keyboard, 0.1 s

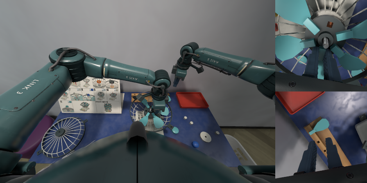R 238 397 426, -1 100 0, -33 0 -95, 19. L 99 434 255, 6 100 -3, 2 3 100, 11. Base. Head 0 48. Camera 1387, 0 74 67, 100 0 0

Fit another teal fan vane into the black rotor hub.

L> w1 x11
